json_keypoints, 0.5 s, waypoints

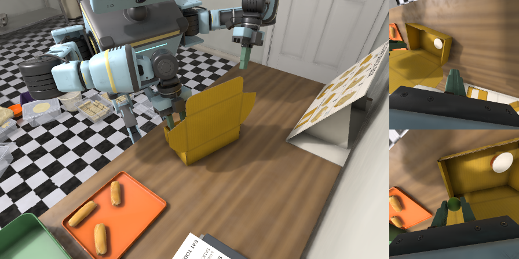R 558 -76 117, 22 0 -97, -3 100 -1, 30. L 482 237 200, 28 -35 -89, -3 93 -37, 0. Base. Camera 1070 -312 642, -63 36 -69, 53 85 -4
{"right": {"points": [531.1, -75.9, 234.4, 558.8, -100.8, 117.7, 557.2, -51.1, 117.2]}, "left": {"points": [447.9, 278.8, 307.5, 481.2, 245.9, 196.5, 481.9, 227.4, 204.0]}, "base": [0.0, 0.0, 0.000]}

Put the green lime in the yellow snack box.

{"right": {"points": [536.4, 64.5, 212.8, 576.9, 41.4, 99.7, 575.5, 88.7, 99.4]}, "left": {"points": [447.7, 279.0, 307.1, 481.0, 246.1, 196.2, 481.7, 227.5, 203.7]}, "base": [0.0, -0.1, 0.000]}
